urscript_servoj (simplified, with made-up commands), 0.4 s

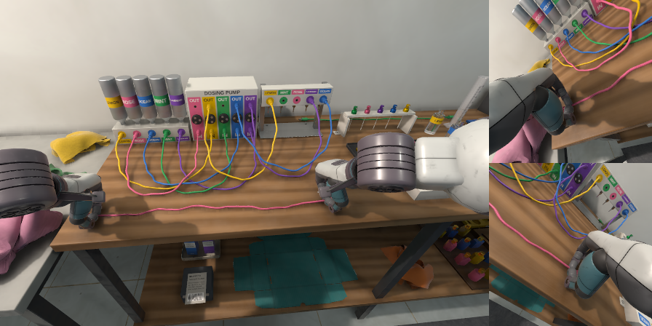R joints 138 66 -114 132 46 -69 70, 646 -261 799, 2 -15 -99, 100 8 0, 0, tips 26 49 132, 28 64 133, 8 53 90. L joints 134 73 -109 131 45 -75 73, 641 335 800, -1 15 -99, -99 -15 -1, 0, tips 24 -50 133, 28 -65 134, 9 -54 84. Torso joints 285. Base. Head -5 38. Camera 262 -7 1247, 78 -6 -62, -8 -100 0
right: servoj([2.4023, 1.1505, -1.9883, 2.3089, 0.7951, -1.2108, 1.2268])
right: rq_move(255)
right: set_thumb([0.026, 0.049, 0.132])
right: set_index([0.028, 0.064, 0.133])
right: set_middle([0.008, 0.053, 0.090])
left: servoj([2.3360, 1.2688, -1.9070, 2.2951, 0.7842, -1.3081, 1.2788])
left: rq_move(255)
left: set_thumb([0.024, -0.050, 0.133])
left: set_index([0.028, -0.065, 0.134])
left: set_middle([0.009, -0.054, 0.084])
set_torso([0.285])
set_base([0.000, 0.000, 0.0000])
set_head([-0.0805, 0.6661])

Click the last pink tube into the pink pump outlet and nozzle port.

right: servoj([2.4365, 1.1500, -1.9612, 2.3205, 0.8545, -1.2393, 1.2004])
right: set_thumb([0.027, 0.064, 0.124])
right: set_index([0.031, 0.051, 0.126])
right: set_middle([0.008, 0.054, 0.083])
left: servoj([2.3641, 1.2682, -1.8722, 2.3084, 0.8391, -1.3442, 1.2543])
left: set_thumb([0.025, -0.053, 0.131])
left: set_index([0.028, -0.063, 0.133])
left: set_middle([0.009, -0.054, 0.088])
set_torso([0.286])
set_head([-0.0791, 0.6661])
